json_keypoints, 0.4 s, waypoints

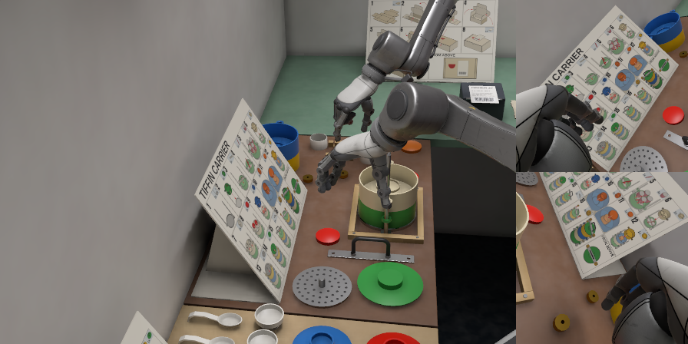R 657 -190 117, 7 -8 -99, 78 62 1, 45, tips 12 9 134, 16 93 135, 6 47 81, -11 43 72. L 606 296 263, 0 0 -100, -91 42 0, 104, tips 9 10 133, 25 -112 135, 6 -113 135, -11 -113 131. Base. Camera 539 1319 950, 21 -82 -53, -98 -20 -7
{"right": {"points": [649.0, -180.9, 236.5, 632.0, -210.4, 117.0, 682.8, -170.2, 117.4], "thumb": [11.8, 9.0, 134.0], "index": [16.1, 93.0, 135.3], "middle": [6.5, 46.9, 80.7], "ring": [-10.5, 43.4, 71.6]}, "left": {"points": [606.2, 296.1, 382.7, 550.2, 321.9, 262.6, 662.4, 269.8, 262.8], "thumb": [8.8, 9.9, 133.1], "index": [24.9, -112.5, 134.8], "middle": [6.5, -112.5, 135.3], "ring": [-11.4, -113.2, 131.3]}, "base": [0.0, 0.0, 0.000]}

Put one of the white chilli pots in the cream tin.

{"right": {"points": [603.2, -234.8, 181.2, 591.9, -269.3, 62.3, 637.8, -223.1, 62.4], "thumb": [11.6, 8.9, 134.0], "index": [16.0, 93.2, 135.3], "middle": [6.5, 47.6, 80.4], "ring": [-10.5, 43.3, 71.2]}, "left": {"points": [606.0, 295.7, 382.5, 550.0, 321.6, 262.5, 662.2, 269.5, 262.6]}, "base": [0.1, 0.0, 0.000]}
